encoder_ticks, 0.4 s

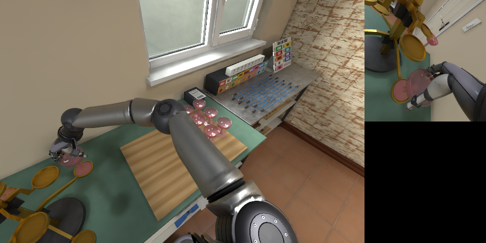R joints 101 10 69 65 -61 -41 -18, 587 118 213, 2 1 -100, 46 89 2, 78, tips 13 -9 104, 17 83 106, 4 81 105, -10 77 103. Torso joints 801. Base. Head -37 46. Camera 116 -49 695, 56 -42 -72, -60 -80 0
3200,2162,2838,2785,1349,1577,1846,78,13,-9,104,17,83,106,4,81,105,-10,77,103,801,0,0,2048,1630,2571

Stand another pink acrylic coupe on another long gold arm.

3196,2160,2835,2783,1349,1581,1844,77,13,-10,104,17,83,106,4,81,105,-10,78,103,801,0,0,2048,1631,2571
